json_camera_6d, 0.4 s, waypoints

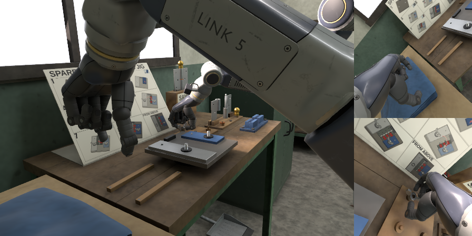R 21 45 927, 4 97 25, -81 -11 57, 17, tips 17 24 106, 17 69 108, 6 43 74, -10 40 66, -22 39 59. L -92 37 363, 4 97 25, 64 17 -75, 41, tips 15 -9 117, 15 -85 118, 6 -44 74, -10 -40 66, -21 -39 59. Base. Camera 296, -4 -97 -25
{"right": {"position": [0.021, 0.045, 0.927], "rotation": [-0.582, 0.221, -0.783, -0.813, -0.114, 0.572], "gripper": 0.017, "thumb": [0.017, 0.024, 0.106], "index": [0.017, 0.069, 0.108], "middle": [0.006, 0.043, 0.074], "ring": [-0.010, 0.040, 0.066], "little": [-0.022, 0.039, 0.059]}, "left": {"position": [-0.092, 0.037, 0.363], "rotation": [0.765, -0.188, 0.616, 0.643, 0.169, -0.747], "gripper": 0.041, "thumb": [0.015, -0.009, 0.117], "index": [0.015, -0.085, 0.118], "middle": [0.006, -0.044, 0.074], "ring": [-0.010, -0.040, 0.066], "little": [-0.021, -0.039, 0.059]}, "base": [0.000, 0.000, 0.000]}

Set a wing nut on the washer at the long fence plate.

{"right": {"position": [0.021, 0.045, 0.927], "rotation": [-0.582, 0.221, -0.783, -0.813, -0.114, 0.572], "gripper": 0.010, "thumb": [0.017, 0.028, 0.106], "index": [0.018, 0.062, 0.108], "middle": [0.006, 0.043, 0.074], "ring": [-0.010, 0.040, 0.066], "little": [-0.021, 0.039, 0.059]}, "left": {"position": [-0.091, 0.037, 0.363], "rotation": [0.765, -0.189, 0.616, 0.643, 0.170, -0.747], "gripper": 0.041, "thumb": [0.015, -0.009, 0.117], "index": [0.015, -0.084, 0.118], "middle": [0.006, -0.044, 0.074], "ring": [-0.010, -0.040, 0.066], "little": [-0.022, -0.039, 0.059]}, "base": [0.000, 0.000, 0.000]}
